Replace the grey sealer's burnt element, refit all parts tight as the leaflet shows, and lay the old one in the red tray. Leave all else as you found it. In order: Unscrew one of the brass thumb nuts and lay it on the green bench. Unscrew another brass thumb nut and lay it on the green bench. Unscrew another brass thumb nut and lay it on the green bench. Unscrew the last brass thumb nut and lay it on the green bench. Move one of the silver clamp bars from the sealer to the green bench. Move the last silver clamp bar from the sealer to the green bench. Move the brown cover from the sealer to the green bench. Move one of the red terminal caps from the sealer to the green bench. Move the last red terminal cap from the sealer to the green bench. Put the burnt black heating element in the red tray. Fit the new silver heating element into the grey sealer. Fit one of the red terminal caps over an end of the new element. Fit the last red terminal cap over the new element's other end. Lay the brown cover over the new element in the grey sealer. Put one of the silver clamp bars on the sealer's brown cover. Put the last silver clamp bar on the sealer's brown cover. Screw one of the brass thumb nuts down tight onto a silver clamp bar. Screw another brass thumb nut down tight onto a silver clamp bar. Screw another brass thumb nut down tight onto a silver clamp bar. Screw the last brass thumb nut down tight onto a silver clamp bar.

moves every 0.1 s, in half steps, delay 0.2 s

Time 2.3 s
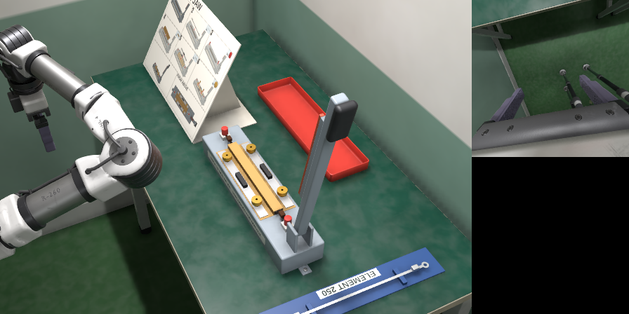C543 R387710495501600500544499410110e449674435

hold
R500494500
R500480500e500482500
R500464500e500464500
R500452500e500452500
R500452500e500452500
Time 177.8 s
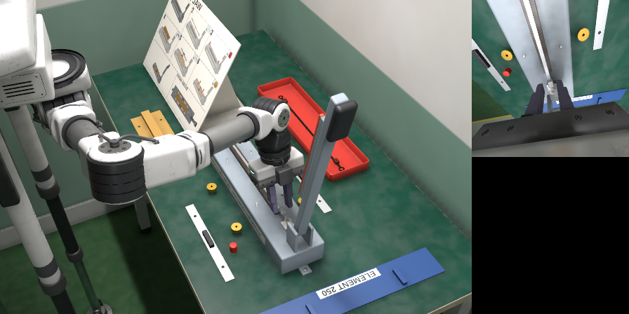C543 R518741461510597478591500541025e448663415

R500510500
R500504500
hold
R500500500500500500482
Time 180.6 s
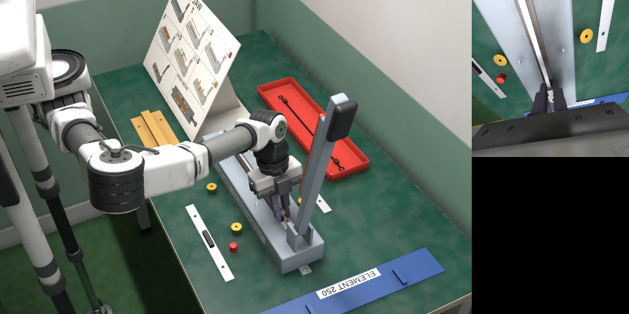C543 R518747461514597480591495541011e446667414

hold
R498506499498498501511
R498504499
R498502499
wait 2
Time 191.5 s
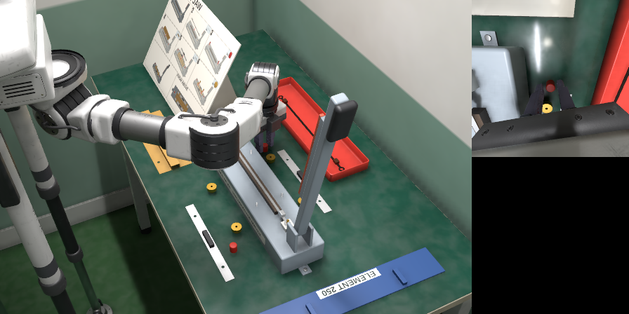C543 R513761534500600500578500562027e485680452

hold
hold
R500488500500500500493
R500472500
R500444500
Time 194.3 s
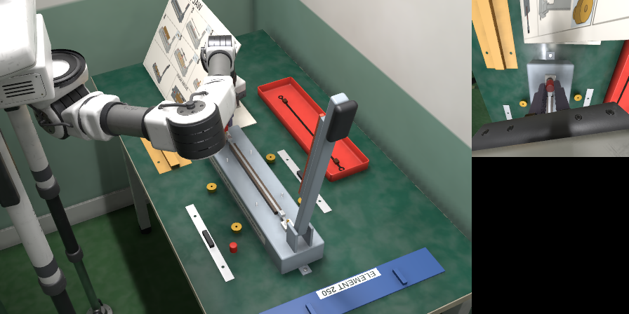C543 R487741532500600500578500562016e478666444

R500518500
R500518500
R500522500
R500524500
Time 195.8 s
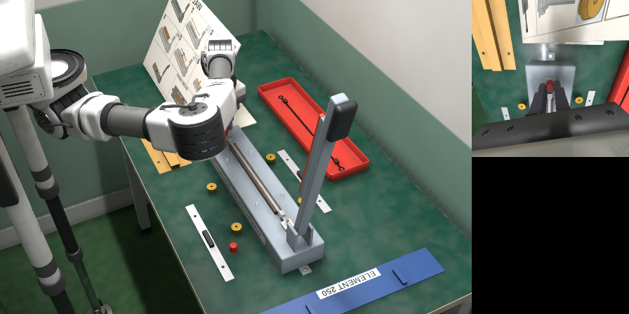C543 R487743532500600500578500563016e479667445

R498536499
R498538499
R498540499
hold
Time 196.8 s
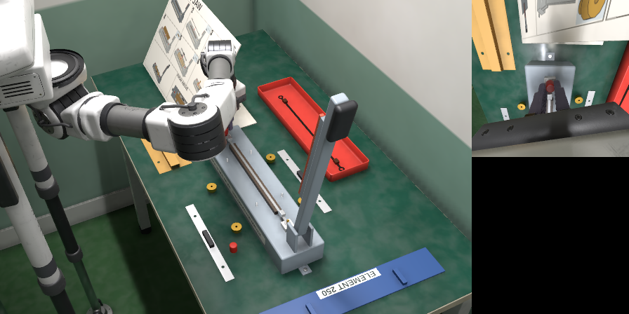C543 R487743532500600500578500563016e479667445

R498486501
R498476501
R500470500
R504472499
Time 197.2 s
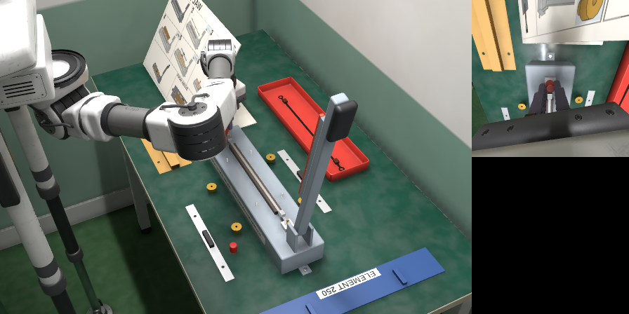C543 R487742532500600500578500562016e479667444

R525476501500502500500
R551482504500504500500
R581490508500506500500e514510519
R601504511500508500500e522522525
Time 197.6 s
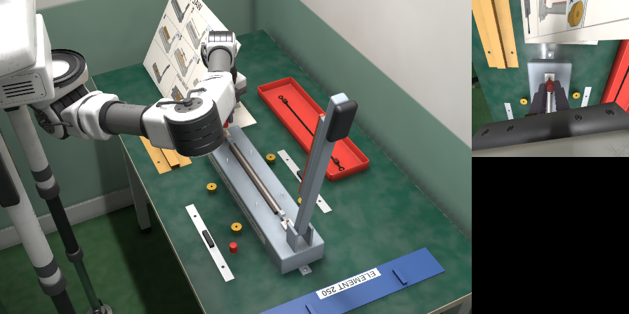C543 R488737532500600500578500562016e478664444

R598532510499508498500
R581562508499508498500
R549588505499508498500
R521600500499508498500
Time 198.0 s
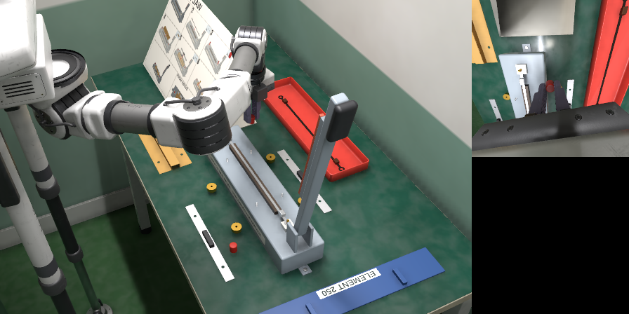C543 R506737534499600500581501558016e482667449

R504590501499506498500
R500568500
R498544501500502500500
R498526501
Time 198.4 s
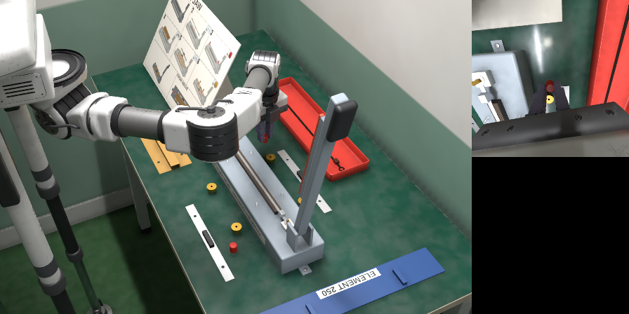C543 R513755535500600500584500554016e485676452

R500512500
R500504500
hold
hold
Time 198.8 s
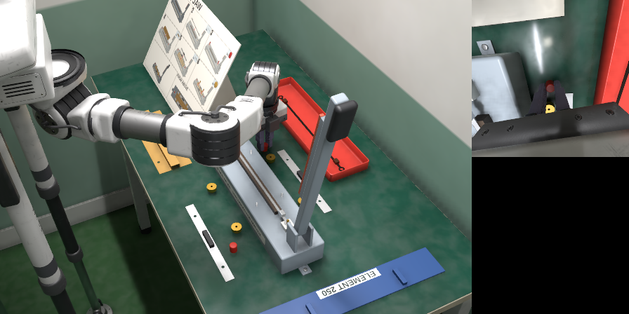C543 R513761535500600500585500553016e486680453

R500502500500500500511
hold
hold
hold
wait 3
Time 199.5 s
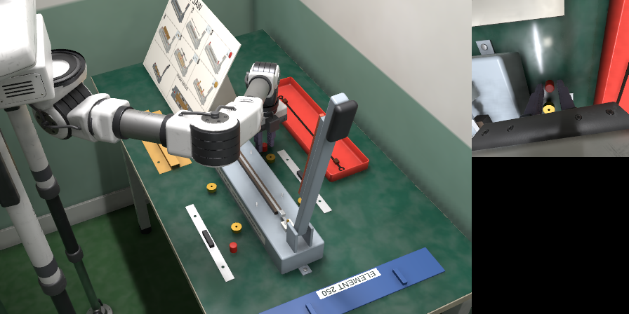C543 R513762535500600500585500553027e486680453

hold
R500488500
R500474500
R500448500500504500500
R498428499500506500497
R488408495500508500500
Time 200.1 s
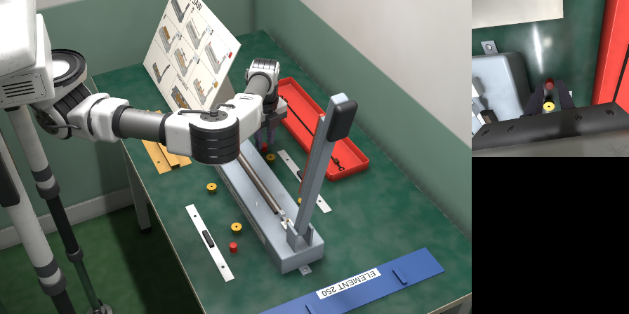C543 R513758535500600500585500553027e485678452

R470406488500510500500
R440430478500512500500e471462463
R414462468501512502500e466476452
R410486467501510502500
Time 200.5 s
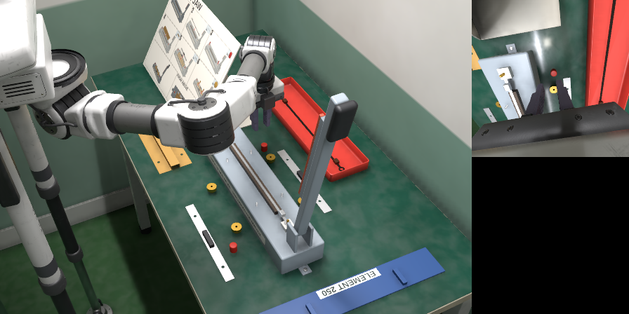C543 R509740533501600500588500547024e482669450

R419498471501508502500
R445510480
R470516488501504502500
R488514495
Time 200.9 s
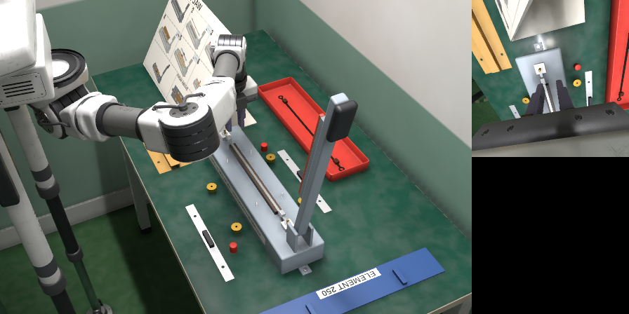C543 R492737527500600500591500541024e476664441

hold
hold
hold
hold
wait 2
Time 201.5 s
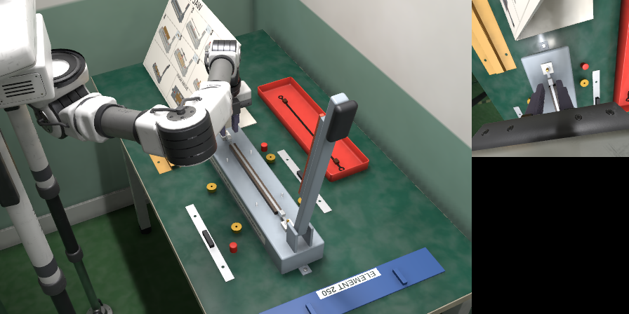C543 R489739526500600500592500540024e474665439

R500506500
R500512500
R500524500500498500500
R502530499
R500528500
R500520500
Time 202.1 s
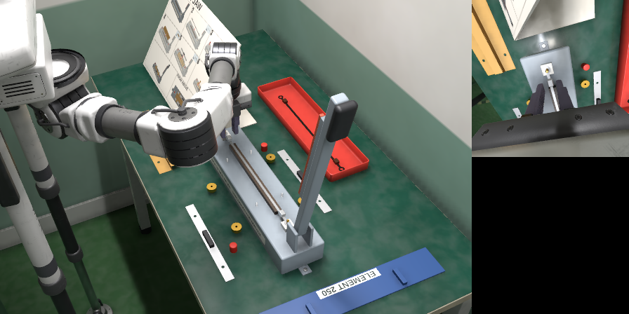C543 R489742526500600500591500541024e475666439

hold
hold
hold
R500500500499500498476
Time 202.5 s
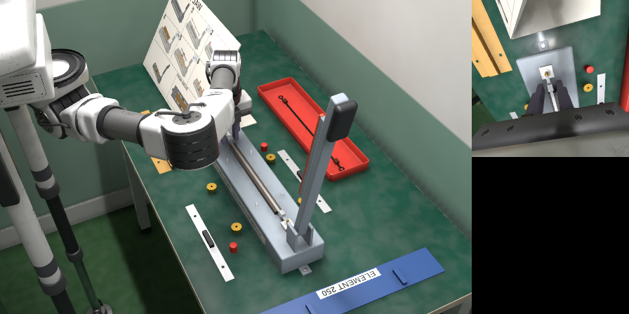C543 R489746526499600500591500541024e476668439

hold
hold
hold
hold
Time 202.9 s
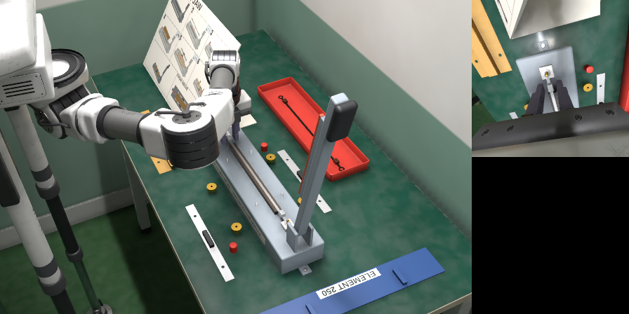C543 R489746526500600500591500541024e476668439

hold
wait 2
R500494500
R500486500
R500480500
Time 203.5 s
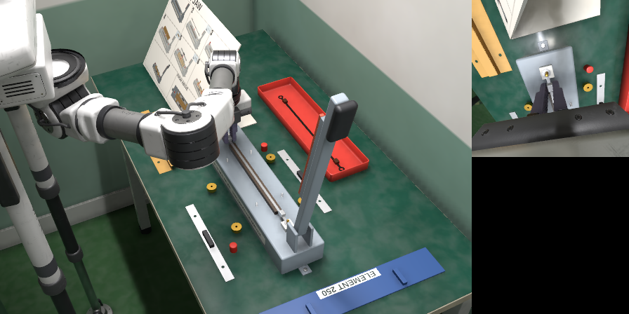C543 R489746526500600500591500541011e476668439

R500480500
R500480500
R500478500
hold
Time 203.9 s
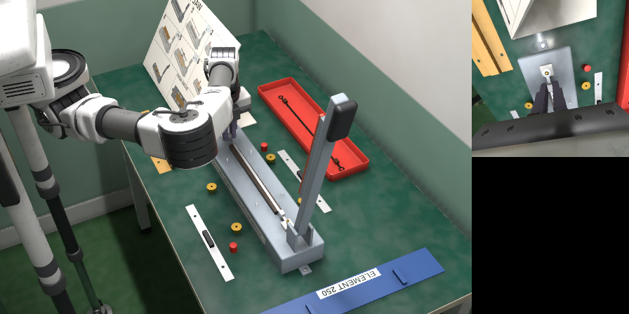C543 R489743526501600501591498541010e475666439

hold
hold
R500502500
R501506502
R501510502
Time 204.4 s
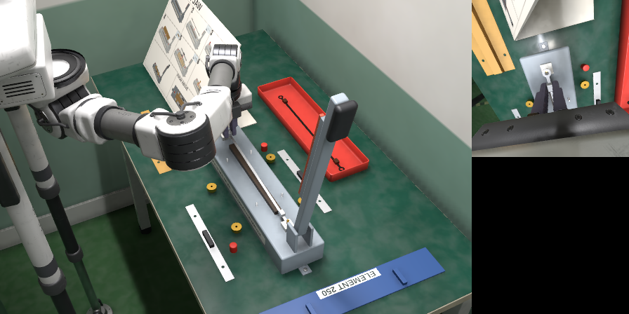C543 R489741526499600503591499541010e474666437

R498512501
R498512501
R500512500
R500512500
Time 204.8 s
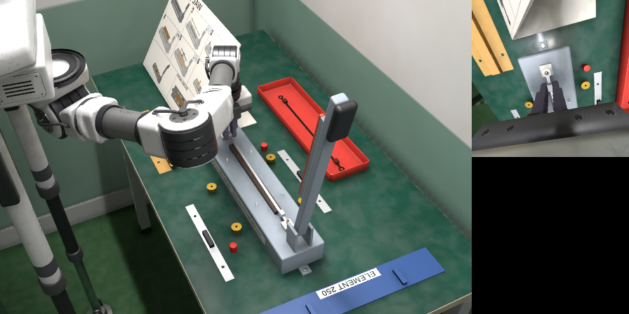C543 R489743526500600500591500541010e475666439

R500516500
hold
hold
hold
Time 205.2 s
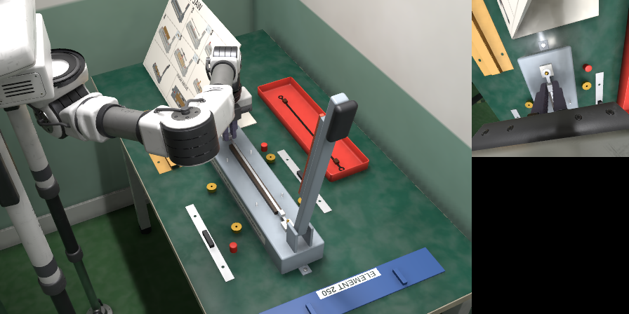C543 R489744526499600499591501541010e476666440

R500514500505500496500
R500516500506500492500
R500518500506500492500
R500518500506500492500
hold
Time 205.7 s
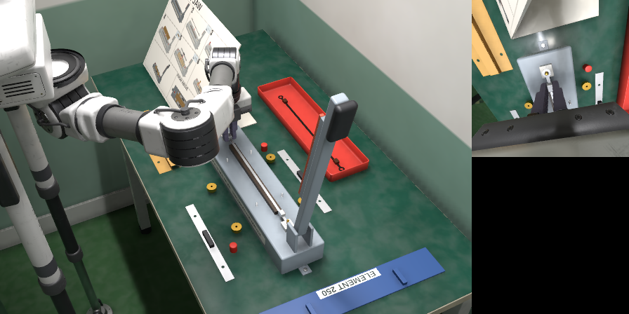C543 R489745526501600500591499541010e476666440

hold
hold
R501516502507500494500
R501516502506500492500
R501518502507500490500
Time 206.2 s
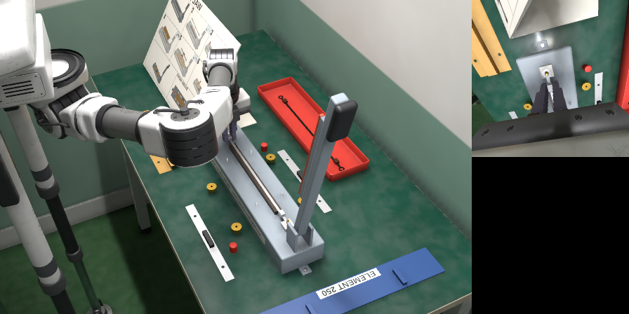C543 R489745526503600500591498542010e475666439

R502518499508500492500
R502518499508500492500
R502518501508502492500
hold
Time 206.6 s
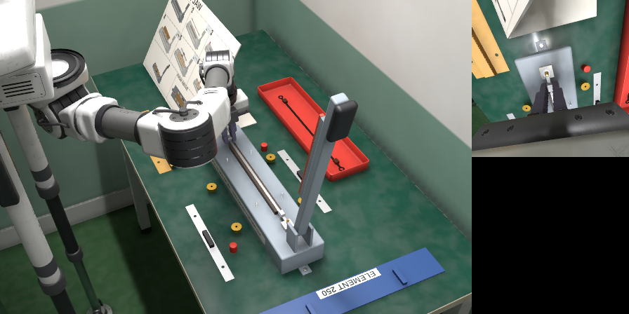C543 R489746526507600501591493542011e475666439

hold
hold
R500508500506502498511
R500502500
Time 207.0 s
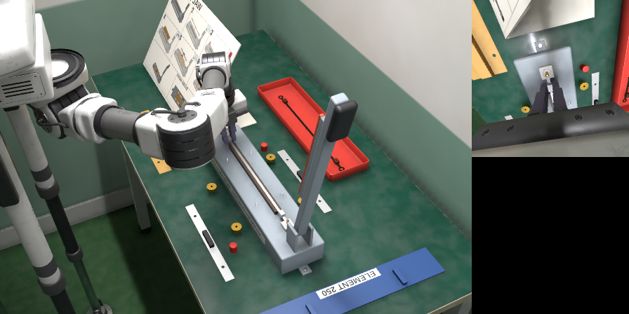C543 R489746526510599503590490542011e474666438

hold
R501502502
hold
hold
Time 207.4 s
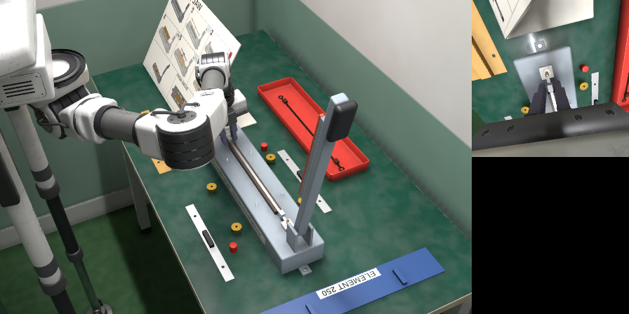C543 R489746526511599504590489541022e474666437

hold
hold
R502488499
R504476499500498500500
R514458504499494502500
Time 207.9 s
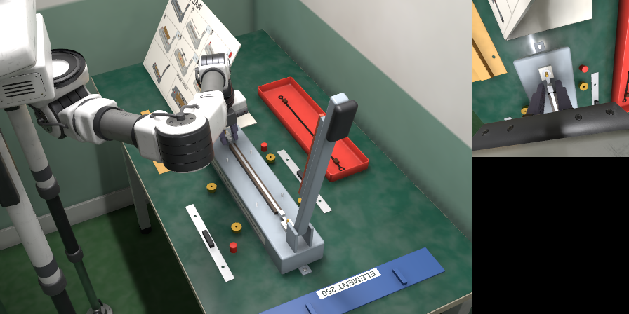C543 R489747526511599505591488541022e473667437

R530450512497490505506
R563464524496486507500
R588492533496484507500
R593528536496480507500e547538555
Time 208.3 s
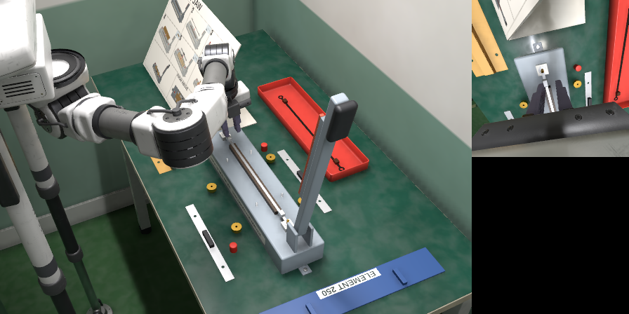C543 R492739527509600504589490544022e473664438

R582552531495478505500
R551572517495480505500
R523576508495486504500
R504562501497490503500
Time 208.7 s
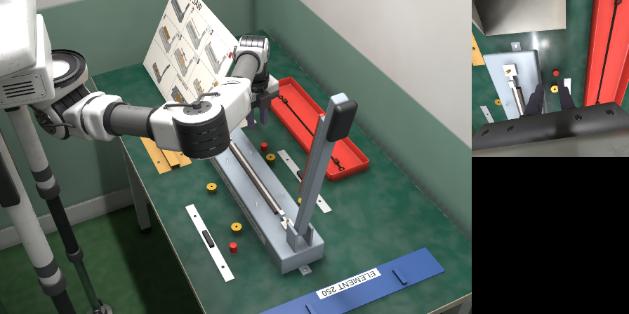C543 R510742533503600502583497556028e481669448

R500540500
R500518500500498500500
R498508501
R500502500
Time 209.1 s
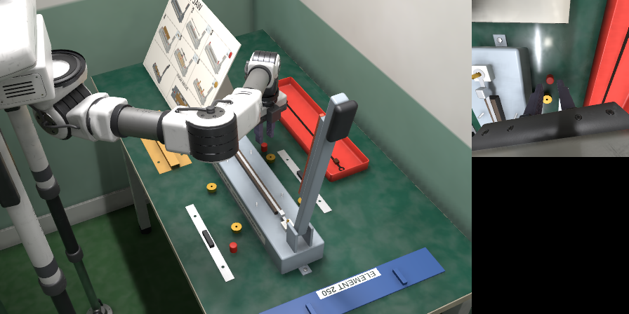C543 R513754534500600500578500562028e485676452

hold
hold
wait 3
R500512500
R500522500
